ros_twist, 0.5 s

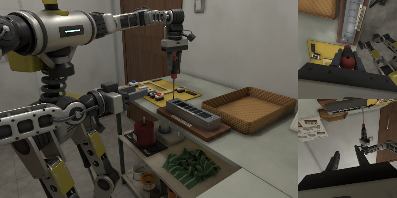R 359 -44 1029, 46 89 -1, -89 46 -5, 48. L 381 311 1023, 0 1 -100, -61 -79 -1, 33. Base. Camera 611 -598 1246, -34 86 -37, 93 36 -2

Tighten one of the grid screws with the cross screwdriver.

right_twist: {linear: {x: 0.000, y: 0.000, z: 0.000}, angular: {x: 0.00, y: 0.00, z: 0.00}}
right_gripper: {position: 0.048}
left_twist: {linear: {x: 0.001, y: 0.001, z: 0.000}, angular: {x: 0.00, y: 0.00, z: -2.11}}
left_gripper: {position: 0.000}
cmd_vel: {linear: {x: 0.000, y: 0.000}, angular: {z: 0.000}}
